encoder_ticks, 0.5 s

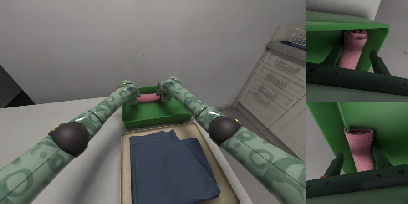R joints 71 4 -43 43 44 -59 -53, 784 -114 48, 65 15 -74, -74 -6 -67, 68. L joints 76 -5 -55 35 37 -59 -32, 778 47 50, 67 -5 -74, 74 4 67, 68. Torso joints 234. Base. Head -6 42. Camera 196 -9 524, 74 -8 -67, -10 -99 0
2861,2099,1556,2538,2547,1374,1446,68,2916,1994,1427,2441,2470,1380,1688,68,234,0,0,2048,1980,2525

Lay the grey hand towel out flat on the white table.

2851,2120,1575,2628,2584,1254,1497,74,2902,2022,1456,2548,2510,1251,1729,75,234,0,0,2048,1980,2526
